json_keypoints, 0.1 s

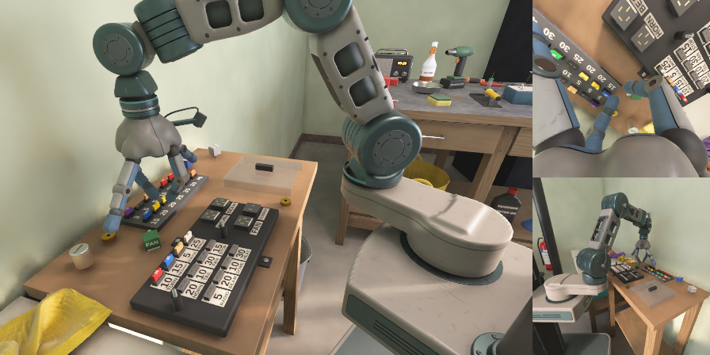R 498 316 91, 0 0 -100, -49 87 0, 160, tips 0 -126 136, 18 0 157, 0 126 136, -18 0 158. Base. Camera 19 482 387, 63 -60 -50, -69 -72 -2
{"arm": {"points": [498.1, 315.6, 211.1, 542.3, 237.2, 90.9, 454.3, 394.7, 91.2], "thumb": [0.0, -126.3, 135.8], "index": [18.5, 0.0, 157.1], "middle": [0.0, 126.2, 135.8], "ring": [-18.2, 0.0, 157.8]}, "base": [0.0, 0.0, 0.000]}

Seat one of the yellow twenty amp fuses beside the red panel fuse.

{"arm": {"points": [548.7, 314.3, 195.9, 591.8, 235.0, 76.0, 505.2, 393.2, 75.9], "thumb": [0.0, -125.6, 136.3], "index": [18.4, 0.0, 157.3], "middle": [0.0, 126.4, 135.6], "ring": [-18.2, 0.0, 157.2]}}
